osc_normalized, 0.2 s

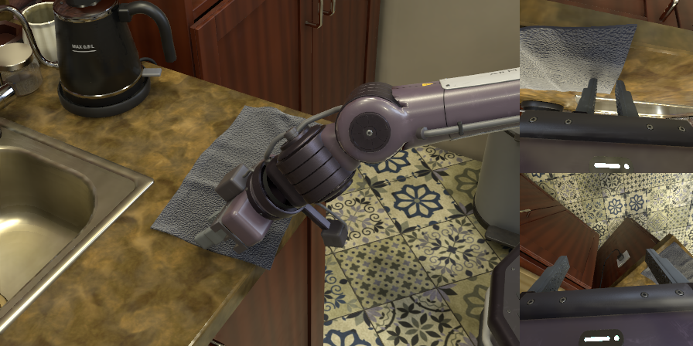R 498 -309 1047, 0 0 -100, 0 100 0, 110. L 808 79 822, 52 -41 -75, 62 78 0, 25. Camera 872 718 1490, -15 -73 -67, -97 24 -5

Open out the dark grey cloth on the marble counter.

[-0.002, -0.002, 0.000, 0.000, 0.000, 0.000, -1.00, -0.002, 0.000, -0.046, 0.000, 0.000, 0.000, 0.54]
